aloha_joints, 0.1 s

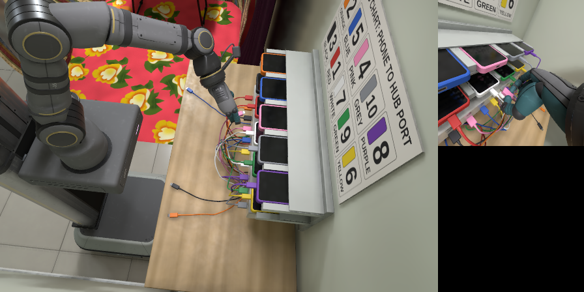R joints -23 10 7 111 126 -60 -41, 493 95 212, 40 8 -91, 28 -96 4, 3, tips 16 28 90, 15 49 92, 6 38 53. Torso joints 528. Base. Camera 459 -325 832, -1 46 -89, 99 10 4
[-0.403, 0.169, 0.115, 1.930, 2.201, -1.048, -0.707, 0.04, 0.016, 0.028, 0.090, 0.015, 0.049, 0.092, 0.006, 0.038, 0.053, 0.528, 0.000, 0.000, 0.000]

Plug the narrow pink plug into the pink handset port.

[-0.424, 0.269, 0.100, 1.750, 2.288, -1.284, -0.592, 0.00, 0.016, 0.035, 0.086, 0.016, 0.041, 0.088, 0.006, 0.038, 0.053, 0.528, 0.000, 0.000, 0.000]
